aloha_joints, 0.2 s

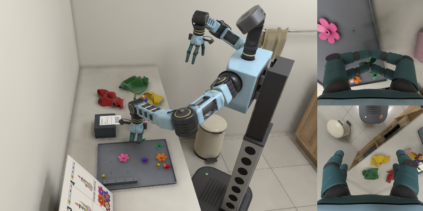R joints 98 24 -63 110 109 -115 2, 344 -51 1189, 0 0 -100, 0 100 0, 112, tips 19 -66 131, 19 66 131, -19 66 131, -19 -66 131. L joints 54 84 -73 105 -99 73 -44, 402 428 881, 0 0 -100, 41 -91 0, 0, tips 19 7 108, 19 -6 107, -19 -9 108, -19 9 108. Torso joints 734. Base. Camera -180 1256 1855, 40 -70 -59, -85 -53 6
[0.940, 1.466, -1.268, 1.828, -1.722, 1.272, -0.775, 0.00, 0.019, 0.007, 0.108, 0.019, -0.006, 0.107, -0.019, -0.009, 0.108, -0.019, 0.009, 0.108, 1.718, 0.418, -1.101, 1.921, 1.906, -2.010, 0.040, 1.00, 0.019, -0.066, 0.131, 0.019, 0.066, 0.131, -0.019, 0.066, 0.131, -0.019, -0.066, 0.131, 0.734, 0.000, 0.000, 0.000]

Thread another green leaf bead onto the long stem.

[1.113, 1.348, -1.266, 1.694, -1.688, 1.439, -0.906, 0.00, 0.019, 0.004, 0.106, 0.019, -0.003, 0.105, -0.019, -0.003, 0.105, -0.019, 0.003, 0.105, 1.719, 0.418, -1.101, 1.919, 1.906, -2.010, 0.038, 1.00, 0.019, -0.066, 0.131, 0.019, 0.066, 0.131, -0.019, 0.066, 0.131, -0.019, -0.066, 0.131, 0.733, 0.000, 0.000, 0.000]
